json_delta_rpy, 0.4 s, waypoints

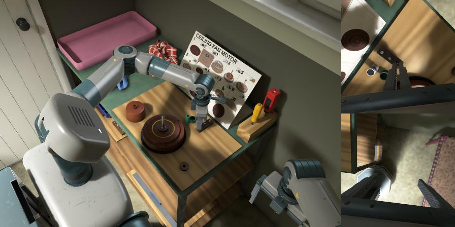R 448 -337 245, 0 0 -100, 0 -100 0, 128. L 622 154 45, 0 0 -100, -68 -73 0, 8. Base. Camera 28 -390 1075, 40 51 -76, 79 -62 0

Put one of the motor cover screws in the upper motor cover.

{"right": {"position": {"x": 0.2, "y": 0.1, "z": 0.0}, "rotation": {"roll": 0.0, "pitch": -0.1, "yaw": 0.0}}, "left": {"position": {"x": -1.2, "y": 2.3, "z": 12.1}, "grip": 0.00}}
